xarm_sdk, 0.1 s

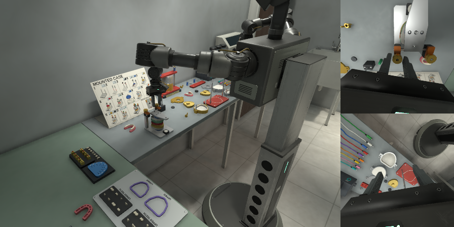R 435 -368 251, 0 0 -100, -85 53 0, 81. L 513 358 143, 0 0 -100, 11 99 0, 31. Base. Camera -458 1040 755, 67 -55 -50, -63 -78 0
right.set_servo_cartesian([434.7, -367.8, 250.9, -179.9, 0.1, -122.3])
right.set_gripper_position(625)
left.set_servo_cartesian([512.6, 358.3, 143.4, 179.9, -0.1, 173.8])
left.set_gripper_position(241)
base.move(0.0, 0.0, 0.0)

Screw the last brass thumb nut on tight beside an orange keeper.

right.set_servo_cartesian([434.8, -367.7, 251.0, -179.9, 0.1, -122.3])
left.set_servo_cartesian([512.3, 358.6, 142.5, 179.9, -0.1, 198.8])
left.set_gripper_position(2)
